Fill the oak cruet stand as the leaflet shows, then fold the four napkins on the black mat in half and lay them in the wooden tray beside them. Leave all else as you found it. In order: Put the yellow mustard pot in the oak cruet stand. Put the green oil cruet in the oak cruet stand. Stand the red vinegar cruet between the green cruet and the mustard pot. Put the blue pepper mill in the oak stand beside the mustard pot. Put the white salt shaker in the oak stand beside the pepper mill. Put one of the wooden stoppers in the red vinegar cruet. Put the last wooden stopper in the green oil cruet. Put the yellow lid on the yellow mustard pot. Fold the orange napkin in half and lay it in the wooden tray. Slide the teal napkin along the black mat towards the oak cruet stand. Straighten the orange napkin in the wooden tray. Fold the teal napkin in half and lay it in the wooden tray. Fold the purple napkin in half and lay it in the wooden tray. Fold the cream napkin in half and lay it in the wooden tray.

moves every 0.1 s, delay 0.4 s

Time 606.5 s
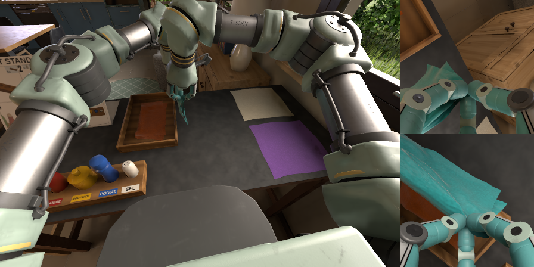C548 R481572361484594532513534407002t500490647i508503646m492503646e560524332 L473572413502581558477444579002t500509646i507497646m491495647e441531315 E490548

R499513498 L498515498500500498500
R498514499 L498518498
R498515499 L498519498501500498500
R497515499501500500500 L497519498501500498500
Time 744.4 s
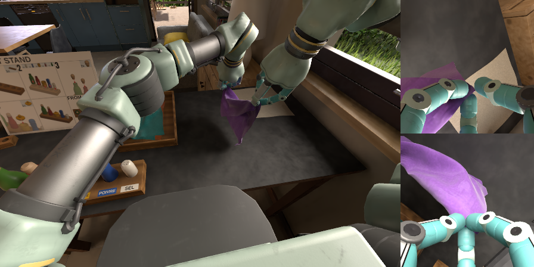C548 R539559336487595527518529406002t500489646i508502646m492503646e612523308 L525577388505585552477450584007t500517647i508497646m492497646e467535313 E490548

hold
hold
hold
hold
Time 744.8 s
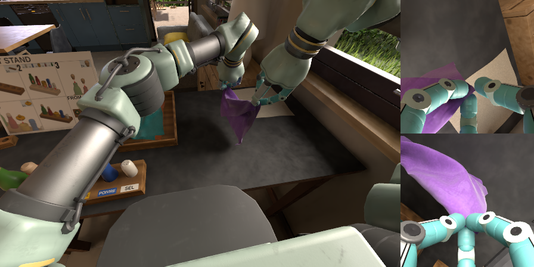C548 R539559336487595527518529406002t500489646i508502646m492503646e612523308 L525577388505585552477450584007t500517647i508497646m492497646e467535313 E490548

hold
hold
hold
hold
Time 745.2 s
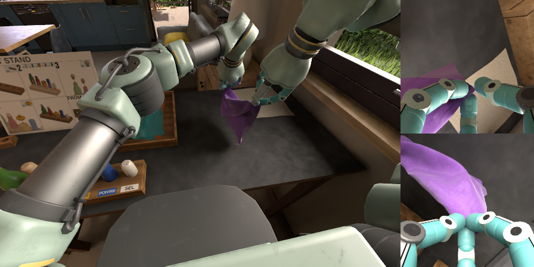C548 R539559336487595527518529406002t500489646i508502646m492503646e612523308 L525577388505585552477450584007t500517647i508497646m492497646e467535313 E490548

hold
hold
hold
hold
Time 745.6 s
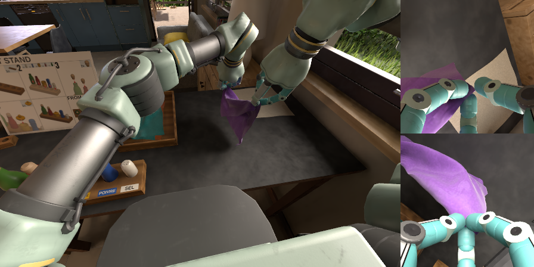C548 R539559336487595527518529406002t500489646i508502646m492503646e612523308 L525577388505585552477450584007t500517647i508497646m492497646e467535313 E490548

hold
hold
hold
hold
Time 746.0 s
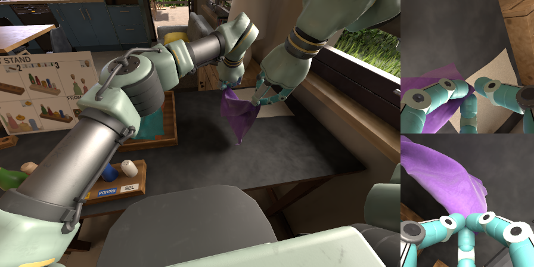C548 R539559336487595527518529406002t500489646i508502646m492503646e612523308 L525577388505585552477450584007t500517647i508497646m492497646e467535313 E490548

hold
hold
hold
hold
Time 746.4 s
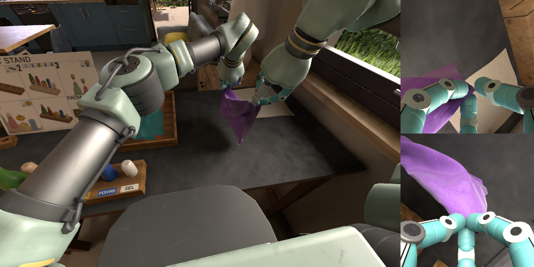C548 R539559336487595527518529406002t500489646i508502646m492503646e612523308 L525577388505585552477450584007t500517647i508497646m492497646e467535313 E490548

hold
hold
hold
hold
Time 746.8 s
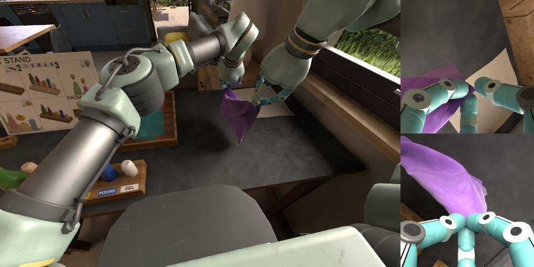C548 R539559336487595527518529406002t500489646i508502646m492503646e612523308 L525577388505585552477450584007t500517647i508497646m492497646e467535313 E490548

hold
hold
hold
hold
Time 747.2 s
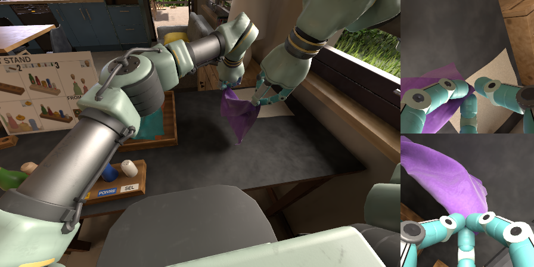C548 R539559336487595527518529406002t500489646i508502646m492503646e612523308 L525577388505585552477450584007t500517647i508497646m492497646e467535313 E490548

hold
hold
hold
hold
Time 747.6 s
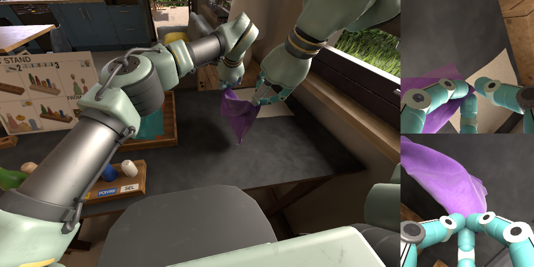C548 R539559336487595527518529406002t500489646i508502646m492503646e612523308 L525577388505585552477450584007t500517647i508497646m492497646e467535313 E490548

hold
hold
hold
hold
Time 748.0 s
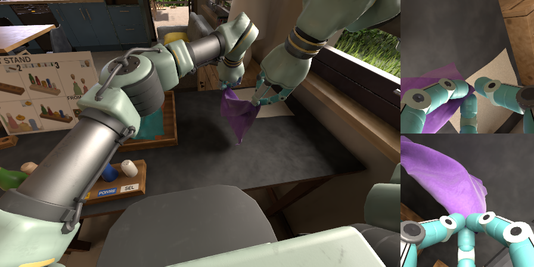C548 R539559336487595527518529406002t500489646i508502646m492503646e612523308 L525577388505585552477450584007t500517647i508497646m492497646e467535313 E490548

hold
hold
hold
hold
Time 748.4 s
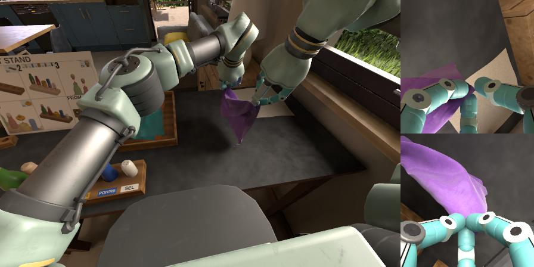C548 R539559336487595527518529406002t500489646i508502646m492503646e612523308 L525577388505585552477450584007t500517647i508497646m492497646e467535313 E490548

hold
hold
hold
hold
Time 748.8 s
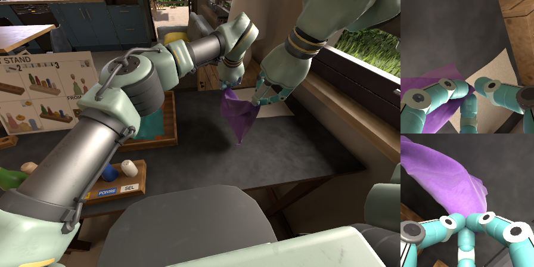C548 R539559336487595527518529406002t500489646i508502646m492503646e612523308 L525577388505585552477450584007t500517647i508497646m492497646e467535313 E490548

hold
hold
hold
hold
